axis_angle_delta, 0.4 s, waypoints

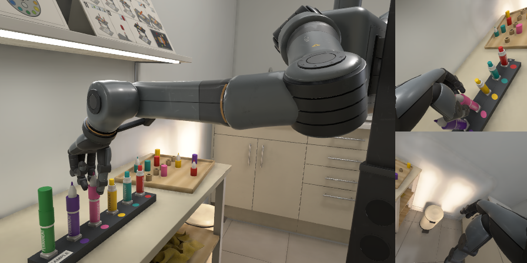R 380 -424 282, 0 -1 -100, 100 -1 0, 96, tips 17 -13 122, 29 106 123, 6 107 125, -18 107 121. L 344 550 118, -2 0 -100, -100 -6 2, 28, tips 17 -25 123, 26 -69 124, 6 -69 125, -13 -40 63. Base. Camera -230 813 358, 69 -70 -18, -71 -71 4

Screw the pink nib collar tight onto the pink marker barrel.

right position: 0.0 0.0 0.0; rotation: 0.61 0.10 0.78 0.7
left position: 0.1 -0.1 0.0; rotation: 0.01 0.00 1.00 48.4; gripper: 2.9; thumb: 0.0 0.1 0.0; index: 0.0 0.0 0.0; middle: 0.0 0.0 0.0; ring: 0.0 -0.1 0.3
base: 0.0 0.0 0.0
